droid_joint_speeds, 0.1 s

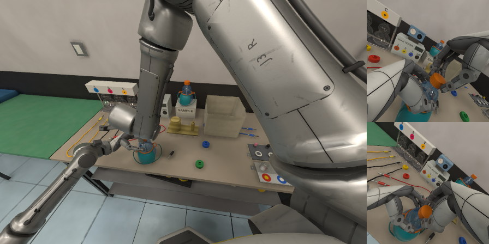R joints 136 15 -135 122 67 -43 154, 561 42 166, 0 0 -100, 96 -27 0, 30, tips 14 25 134, 26 71 136, 7 73 135, -11 66 131. L joints 23 40 -31 117 78 -42 47, 561 46 120, -30 -87 -39, -95 32 0, 52, tips 13 -15 134, 26 -81 135, 7 -86 135, -11 -83 132. Torso joints 683. Base. Head -18 42. Camera 134 -22 608, 71 -23 -67, -31 -95 0

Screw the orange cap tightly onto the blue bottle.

[-0.06, 0.04, 0.07, 0.01, -0.01, -0.13, 0.11, 0.85, 0.000, 0.000, 0.000, 0.000, 0.000, 0.000, 0.000, 0.000, 0.000, 0.000, 0.000, 0.000, -0.01, 0.00, 0.00, 0.01, 0.01, 0.00, -0.01, 0.64, 0.000, 0.000, 0.000, 0.000, 0.000, 0.000, 0.000, 0.000, 0.000, 0.000, 0.000, 0.000, 0.003, 0.000, 0.000, 0.00, 0.00, 0.00]
